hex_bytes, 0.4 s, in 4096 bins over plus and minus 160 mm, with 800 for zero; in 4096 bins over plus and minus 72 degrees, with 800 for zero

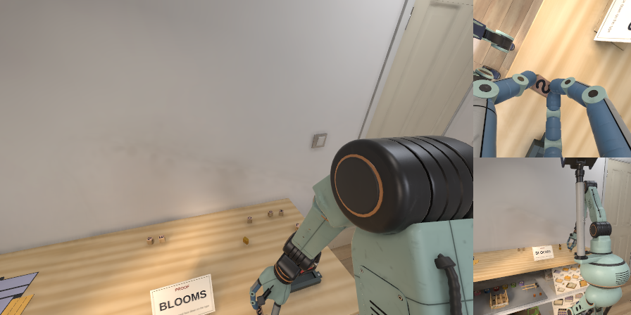R 68 657 264, -42 90 -13, -26 2 97, 15, tips 0 -30 147, 7 2 145, -8 7 146. Base. Camera 1566, 0 46 89, 100 0 0

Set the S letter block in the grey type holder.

800800800800800800FEE8008008008008008008008008008004B1802
